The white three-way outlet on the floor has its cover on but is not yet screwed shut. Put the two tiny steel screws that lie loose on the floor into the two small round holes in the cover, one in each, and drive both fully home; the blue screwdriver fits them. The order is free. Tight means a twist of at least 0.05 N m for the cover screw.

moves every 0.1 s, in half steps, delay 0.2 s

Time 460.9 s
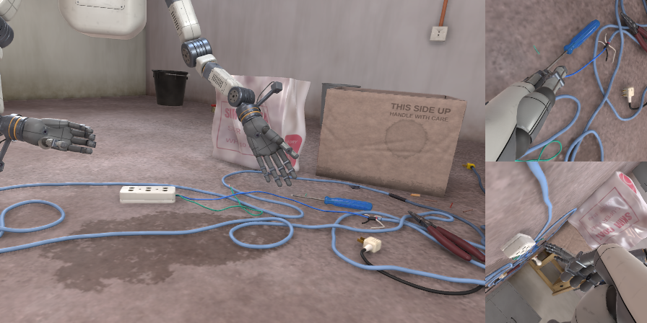C515 R406554446584498446553528580050t515514624i521579625m504579625r488580622l473582609e336488483 L524553453513525404445422472030t555396575i527356597m505347602r483358602l460377585e461493536

L533486523460442531500
L532490528460440531500
L526498531464444529500e471498459
L518512520477464520500e493496474
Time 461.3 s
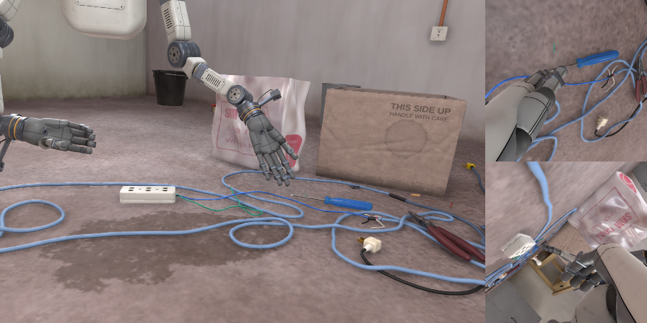C515 R406554446584498445553528580050t515514624i521579625m504579625r488580622l473582609e336488483 L533548457551504414477404482030t555396575i527356597m505347602r483358602l460377585e452495528

L507526505493488508500e515496490
L504528498e521494497
L502524499503500501500e521494497
L502516499
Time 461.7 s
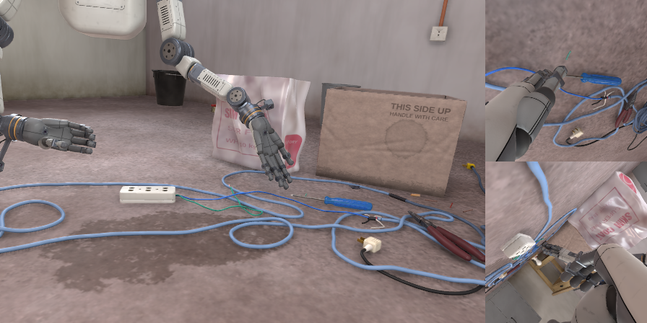C515 R406554446584498446553528580050t515514624i521579625m504579625r488580622l473582609e336489483 L537551462572500431495400496030t555396575i527356597m505347602r483358602l460377585e450495523

L503510501
L500506500
L500502500501500502500
hold
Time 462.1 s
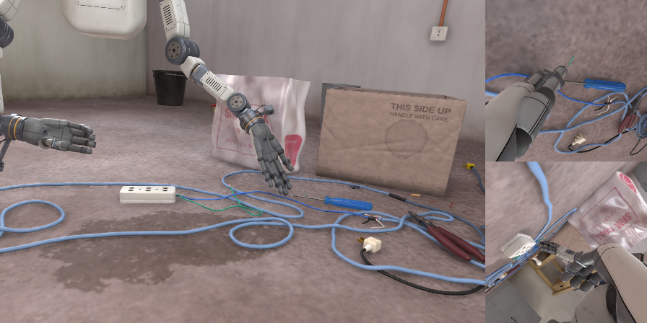C515 R406554446584498445553528580050t515514624i521579625m504579625r488580622l473582609e336488483 L538554462572501431496400494030t555396575i527356597m505347602r483358602l460377585e453494522

hold
L501502502
L504504503
L506502503
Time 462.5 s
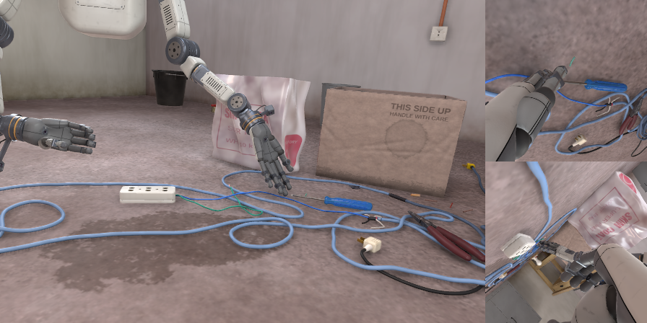C515 R406554446584498446553528580050t515514624i521579625m504579625r488580622l473582609e336488483 L538555462572502431496400494030t555396575i527356597m505347602r483358602l460377585e453494522

L509500500
L510500497499498498500
L512500498
L514500497
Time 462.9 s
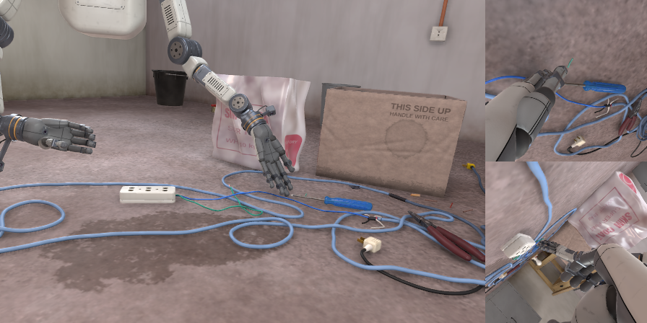C515 R406554446584498446553528580050t515514624i521579625m504579625r488580622l473582609e336488483 L539555462572502431497400494030t555396575i527356597m505347602r483358602l460377585e455493522

L514500497499498498500
L514500497
L512500498
L509500500
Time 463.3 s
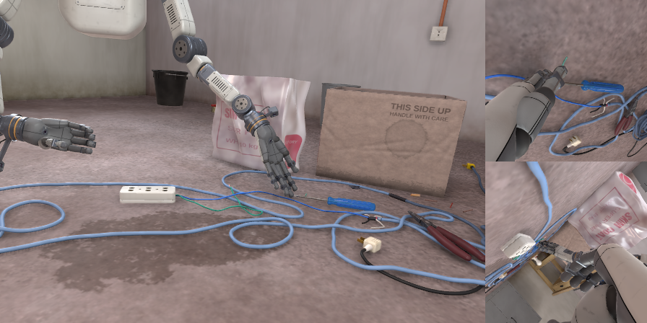C515 R406554446584498446553528580050t515514624i521579625m504579625r488580622l473582609e336488483 L542555461573500432495400495030t555396575i527356597m504346602r483358602l460377585e459491521

hold
hold
hold
L504500498499500498500
